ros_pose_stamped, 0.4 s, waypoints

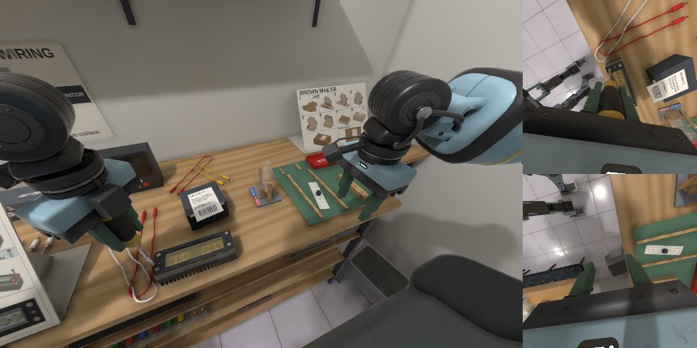R 354 -302 191, 0 0 -100, 100 -1 0, 55. L 434 128 201, 0 0 -100, 81 -58 0, 29. Base. Head -21 39. Camera 193 -31 474, 72 -28 -63, -36 -93 0
right_pose: {position: {x: 0.3541, y: -0.3024, z: 0.1909}, orientation: {x: -0.709, y: -0.705, z: 0.000, w: 0.003}}
right_gripper: {position: 0.0553}
left_pose: {position: {x: 0.4342, y: 0.1280, z: 0.2015}, orientation: {x: 0.890, y: 0.457, z: -0.003, w: 0.001}}
left_gripper: {position: 0.0288}
base: {forward: 0.0000, left: 0.0000, turn_left: 0.000}
head: {pan: -0.368, tilt: 0.684}

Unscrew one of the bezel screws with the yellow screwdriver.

right_pose: {position: {x: 0.3540, y: -0.3024, z: 0.1908}, orientation: {x: -0.709, y: -0.705, z: 0.000, w: 0.003}}
left_pose: {position: {x: 0.4344, y: 0.1263, z: 0.2010}, orientation: {x: 1.000, y: -0.005, z: 0.002, w: 0.001}}
left_gripper: {position: 0.0000}
base: {forward: 0.0000, left: -0.0001, turn_left: 0.000}
